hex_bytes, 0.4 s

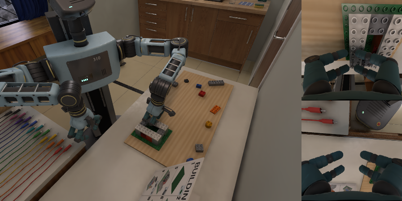R -268 575 403, 0 100 0, 46 0 89, 32, tips 19 -24 109, 19 24 109, -19 24 109, -19 -24 109. L 1 632 523, -15 99 9, -55 -1 -83, 14, tips 19 15 112, 19 -16 114, -19 -13 109, -19 13 110. Base. Camera 1451, -1 69 72, 100 2 0

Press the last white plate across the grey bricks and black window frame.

8057FC800800800800B5D8008008008008008008008008008008008007E380977F800800800B1780580B7D18008177CC8007C680080083A800800800800
